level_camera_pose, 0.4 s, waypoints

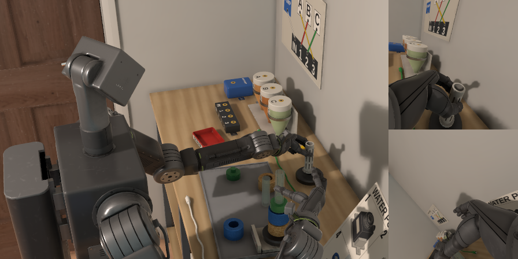R 196 850 1134, -39 -1 92, 91 -15 39, 81, tips 13 -10 103, 18 89 104, 3 90 105, -11 90 102, -24 88 86. L 314 1088 1601, 83 54 -10, -14 2 -99, 20, tips 14 -24 104, 20 -56 105, 6 -57 105, -9 -36 47, -18 -35 43. Camera 2014, -3 52 85, 100 5 0
R549713533461499592591485539081t500500500i500500500m500500500r500500500l500500500 L579772650583554490486502401020t500500500i500500500m500500500r500500500l500500500

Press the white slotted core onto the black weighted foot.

R549713533460499592591484539081 L579771650583554490486502401005t499492498i500503499m499504498r500501500
